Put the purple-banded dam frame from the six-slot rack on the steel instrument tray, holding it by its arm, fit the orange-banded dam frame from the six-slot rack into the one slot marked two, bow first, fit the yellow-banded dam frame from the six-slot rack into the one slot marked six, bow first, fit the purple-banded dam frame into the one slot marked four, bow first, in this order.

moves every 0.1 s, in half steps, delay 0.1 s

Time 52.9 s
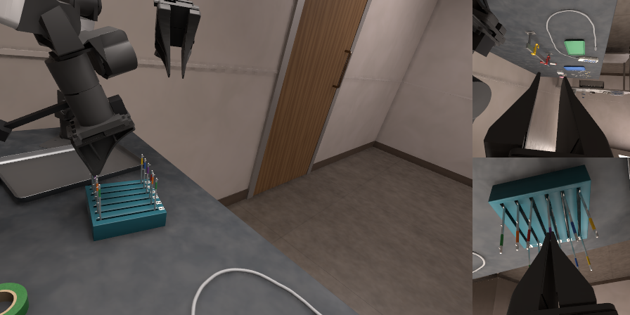C525 R449576362533592520447500585002 L478532390526570433596489526024

hold
hold
R500500500500500500500
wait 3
R500500500500500500510
R500500500500500500509
hold
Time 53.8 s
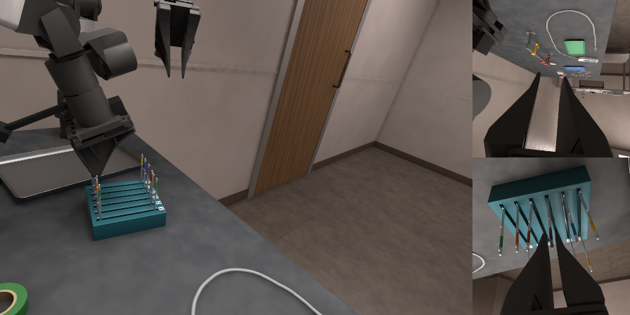C525 R450577362534592521447500585010 L478532390526570433596489526024

hold
R500496500
R501480502
R503462503
R502446501
R498436499
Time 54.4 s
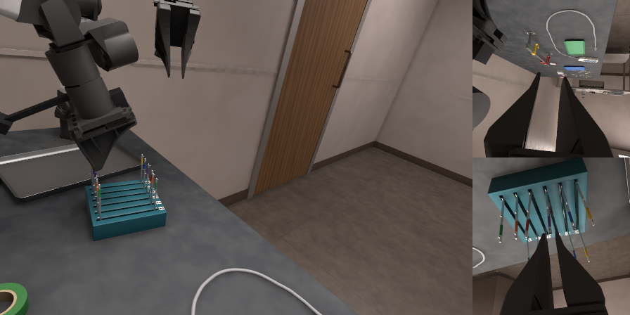C525 R450573363534592521447500585011 L478532390526570433596489526024

R499424496
R500418494
R497418495
R497430495
R497448497
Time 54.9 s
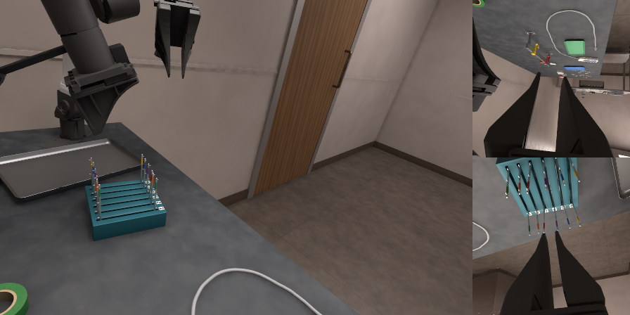C525 R450553362534592521447500585011 L478532390526570433596489526024

R497466497
R499482498
hold
hold
hold
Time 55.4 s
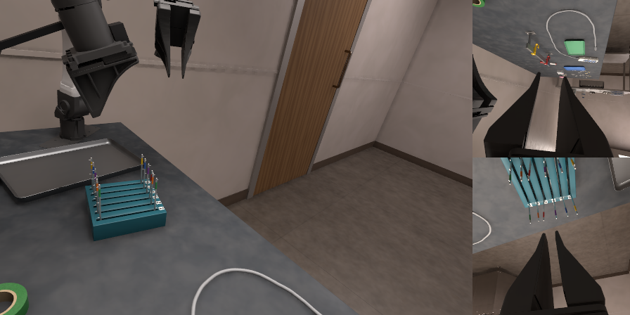C525 R450547362534592521447500585011 L478532390526570433596489526024

hold
hold
hold
hold
hold
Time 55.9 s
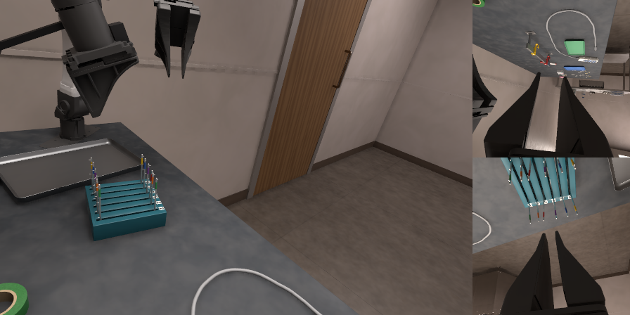C525 R450547362534592521447500585011 L478532390526570433596489526024

hold
hold
hold
hold
hold
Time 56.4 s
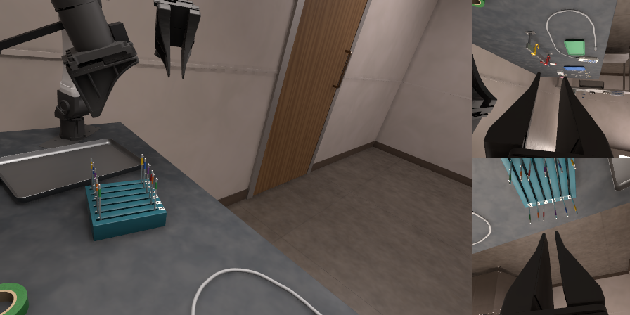C525 R450547362534592521447500585011 L478532390526570433596489526024

done
